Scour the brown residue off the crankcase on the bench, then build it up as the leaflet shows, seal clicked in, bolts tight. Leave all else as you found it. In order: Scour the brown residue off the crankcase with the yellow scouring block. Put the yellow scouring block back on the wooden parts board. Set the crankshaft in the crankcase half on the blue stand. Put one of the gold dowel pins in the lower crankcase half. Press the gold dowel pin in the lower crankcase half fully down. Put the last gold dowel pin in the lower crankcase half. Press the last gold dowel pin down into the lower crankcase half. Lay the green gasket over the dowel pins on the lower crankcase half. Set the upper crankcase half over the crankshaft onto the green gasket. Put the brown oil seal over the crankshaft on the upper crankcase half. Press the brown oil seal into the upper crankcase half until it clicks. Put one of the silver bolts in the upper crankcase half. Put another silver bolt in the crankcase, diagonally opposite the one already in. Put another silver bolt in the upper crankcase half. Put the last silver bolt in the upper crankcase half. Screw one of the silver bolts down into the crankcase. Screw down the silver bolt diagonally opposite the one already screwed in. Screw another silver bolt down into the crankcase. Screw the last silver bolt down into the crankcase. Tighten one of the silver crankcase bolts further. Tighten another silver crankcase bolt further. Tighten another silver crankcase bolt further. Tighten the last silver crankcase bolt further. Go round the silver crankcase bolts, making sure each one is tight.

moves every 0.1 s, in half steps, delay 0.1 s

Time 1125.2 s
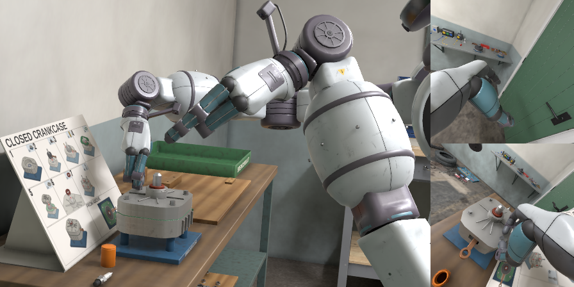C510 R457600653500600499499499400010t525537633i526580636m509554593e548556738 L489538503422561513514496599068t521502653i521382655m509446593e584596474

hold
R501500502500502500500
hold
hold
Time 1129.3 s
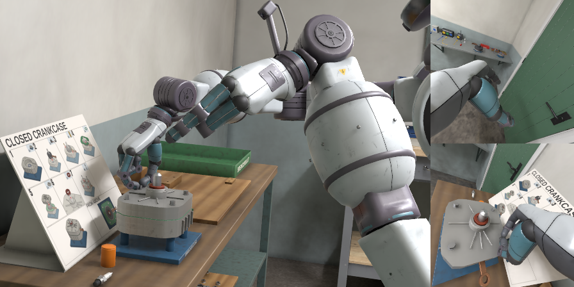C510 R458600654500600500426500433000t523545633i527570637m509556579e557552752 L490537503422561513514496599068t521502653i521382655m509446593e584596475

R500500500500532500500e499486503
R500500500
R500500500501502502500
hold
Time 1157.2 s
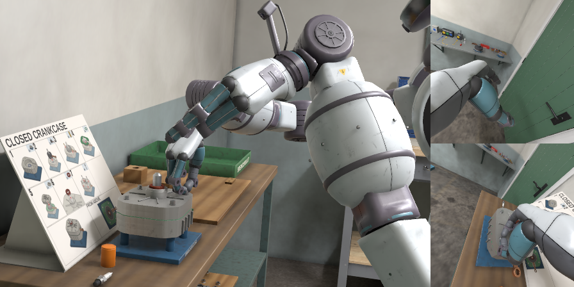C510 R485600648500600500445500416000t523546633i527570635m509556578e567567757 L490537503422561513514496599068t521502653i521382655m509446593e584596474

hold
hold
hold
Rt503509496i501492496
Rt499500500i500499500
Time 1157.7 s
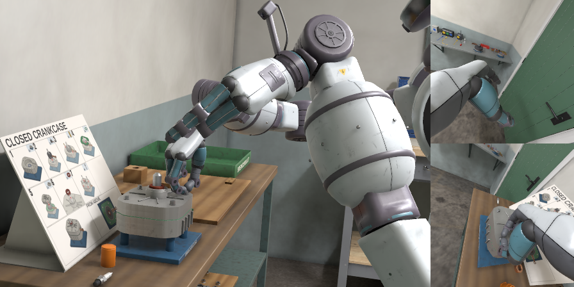C510 R485600648500600500438500422000t523546633i527570635m509556578e567567758 L490537503422561513514496599068t521502653i521382655m509446593e584596474

Rt500499500i500501500
hold
Rt501498500i500502500
hold
Rt500494500i499506500m500500501
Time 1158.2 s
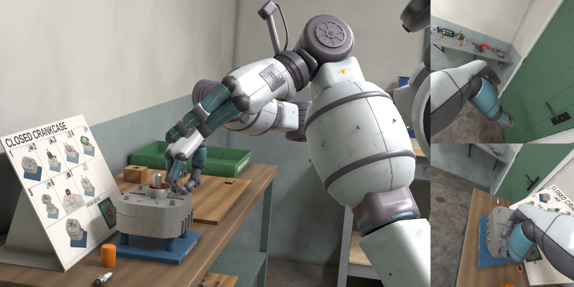C510 R485600648500600500437500422000t522544633i527571635m509556578e567567758 L490537503422561513514496599068t521502653i521382655m509446593e584596474

Rt501493500i499509500m500499507
Rm500498509
Rt501497500i499503500m500499511
hold
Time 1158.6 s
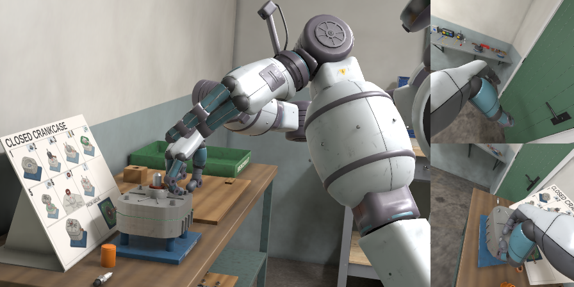C510 R485600648500600500437500422009t523538633i526580635m509554584e568567758 L490537503422561513514496599068t521502653i521382655m509446593e584596474

Ri500499500m500501505
hold
R500498500m500500502
Rm500500501
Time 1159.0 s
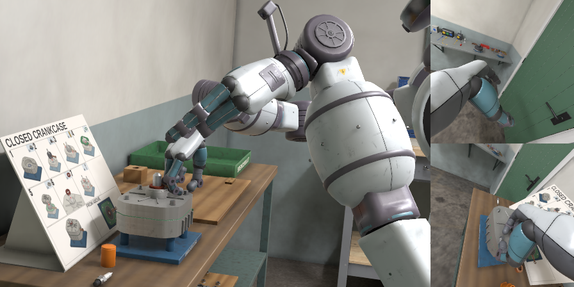C510 R485600648500600500437500422010t524537633i526580635m509554592e568567758 L490537503422561513514496599068t521502653i521382655m509446593e584596474

hold
hold
R502476499e497482502
R501452497e492472502
R498424492e481460495
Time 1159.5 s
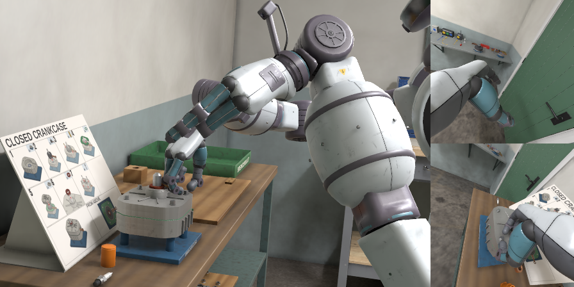C510 R485599648500600500437500422010t524537633i526579635m509554593e567566758 L490537503422561513514496599068t521502653i521382655m509446593e584596474

R496420477500494500500e470462483
R486436442500482500500e448470456
R479470409500472500500e431486429
R475496397502470499500e430498420
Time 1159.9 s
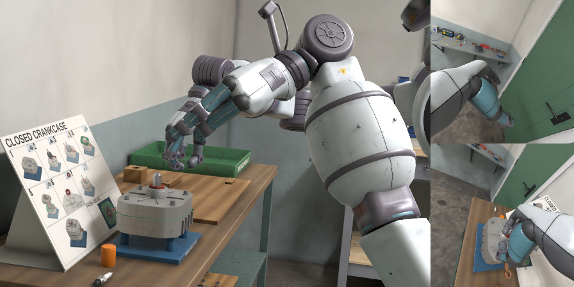C510 R484584643500600500441499419010t524537633i526579635m509554593e561559754 L490537504421561513514496599068t521502653i521382655m509446593e584596474

R479506409500472500500e443504426
R485522435500480500500
R492536461498490501500
R497546483498496501500
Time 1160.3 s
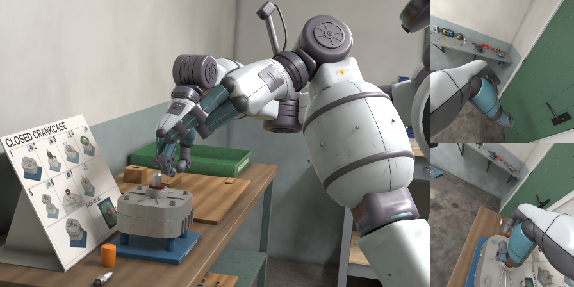C510 R480585625500600500458500409010t524537633i526579635m509554593e549559740 L490538503422561513513496599068t521502653i521382655m509446593e584596474

R499550494
R499548498
R500540500
R501524502
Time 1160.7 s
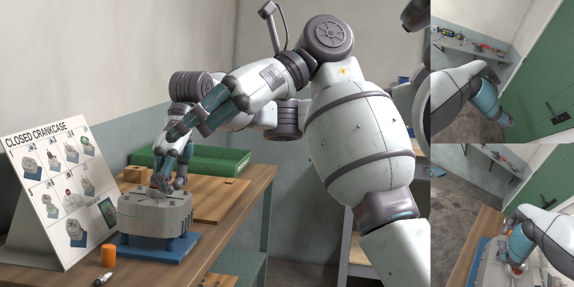C510 R479594622500600500460500409010t524537633i526579635m509554593e550565738 L490537503422561513514496599068t521502653i521382655m509446593e584596474

hold
hold
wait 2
R499502498
R499508498
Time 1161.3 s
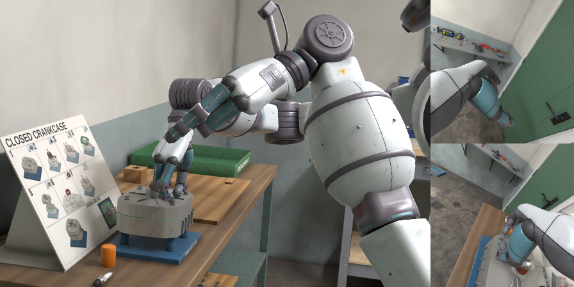C510 R479597623500600500459500409010t524537633i526579635m509554593e550567738 L490537503422561513514496599068t521502653i521382655m509446593e584596474

R500512500
R498512501
R498508501
R500506500502500499500
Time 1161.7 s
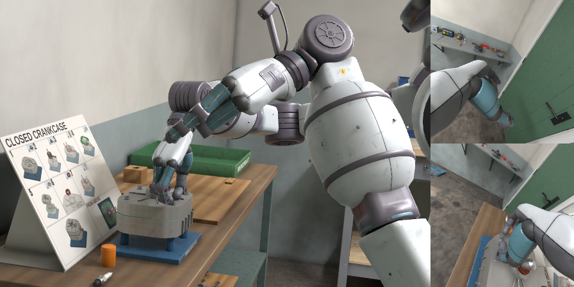C510 R479599622500600500459500409010t524537633i526579635m509554593e550568738 L490537503422561513514496599068t521502653i521382655m509446593e584596474

hold
hold
hold
hold
R500500500498500501500
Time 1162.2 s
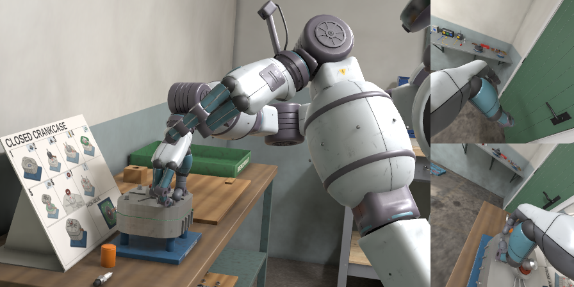C510 R479600623501600500459501409010t524537633i526579635m509554593e550568738 L490537503422561513514496599068t521502653i521382655m509446593e584596474

hold
hold
hold
R500500500501502502500t500503500i500496500
R500502500t501505500i501495500
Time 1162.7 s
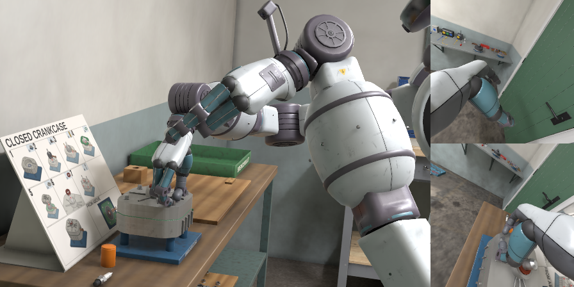C510 R479600622500600500459500409010t524537633i526579635m509554593e551568738 L490537503422561513514496599068t521502653i521382655m509446593e584596474

Ri501495500
R498502501500502500500t500503500i501495500e499492503
R498500501t500502500i501495500e499492503
R500498500500506500500t500502500i501495500
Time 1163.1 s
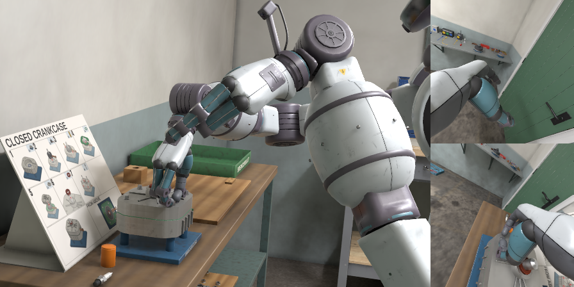C510 R479600622499600500458500409003t524541633i527574636m509554593e551568738 L490537503422561513514496599068t521502653i521382655m509446593e584596474

R503500501500522500500t500503500i500495500
R501500502500536500500t500499500i500499499
R501500502500528500500t501506497i501494496m500500498
R500500500500512500500t502512494i502488493m500499496
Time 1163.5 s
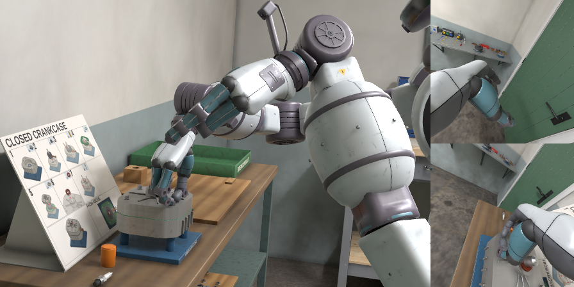C510 R479600623499600500449500414000t524543633i527570636m509554593e551567739 L490537503422561513514496599068t521502653i521382655m509446593e584596474

Rt503517491i503484490
Rt502515492m500500496
Rt502513494i503486493m500500496
R500500500500512500500t501509496i502490495m500500496
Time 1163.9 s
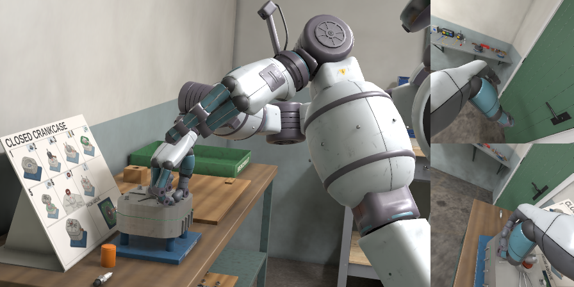C510 R479600623500600500442500419000t525544632i528569635m509554589e551567740 L490537503422561513514496599068t521502653i521382655m509446593e584596474

R503500501500530500500t500508497i500491496m500500496
R503502501500534500500t501510495i498490494m500500496
R503502501500522500500t502512495i500488493m500500496
Rt503514494i503486492m500500496
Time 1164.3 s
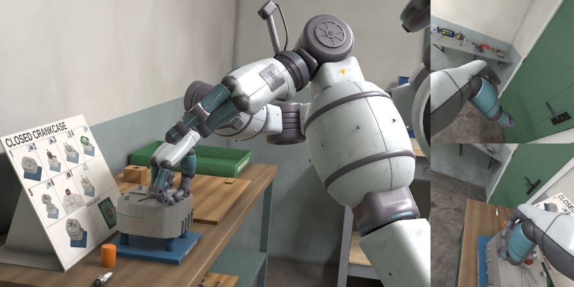C510 R479600623500600500430500429000t523544633i527569636m509554583e552567740 L490537503422561513514496599068t521502653i521382655m509446593e584596474

Rt503515493i503485491m500501497
Rt504517491i504483489
R502502499500502500500m500502499
R502502499500518500500
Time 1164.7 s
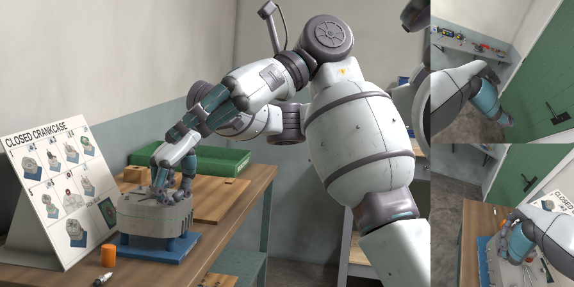C510 R479600623500600500427500431000t523544633i529569636m509555579e552568740 L490537503422561513514496599068t521502653i521382655m509446593e584596474

R501502502500534500500e498498497
R501502502500530500500
hold
Rt503515492i504484490
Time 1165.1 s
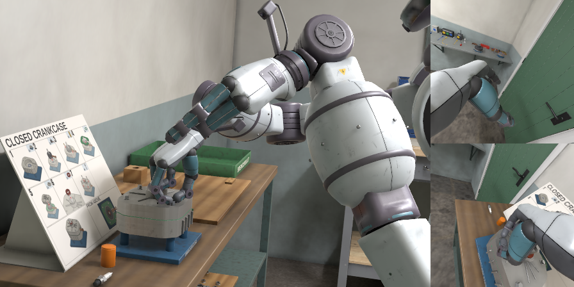C510 R479600623500600500417500444000t524544633i527569636m509556579e551567739 L490537503422561513514496599068t521502653i521382655m509446593e584596474

Rt503516492
Ri504483489
R500502500500510500500
R501504502500530500500
R501504502500536500500
